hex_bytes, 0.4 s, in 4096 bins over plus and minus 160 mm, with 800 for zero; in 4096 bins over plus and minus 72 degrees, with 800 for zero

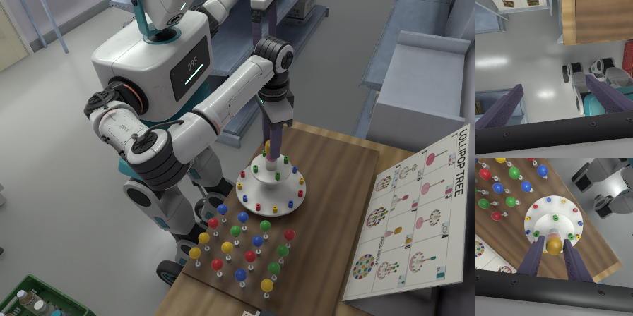R 50 606 601, 0 100 1, -27 -1 96, 39. L 60 565 1052, 0 100 0, -40 0 -92, 128. Base. Camera 823, -4 73 68, 100 6 0

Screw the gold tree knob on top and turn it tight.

8008067FF8078027ECD01800800800800800800000800800800
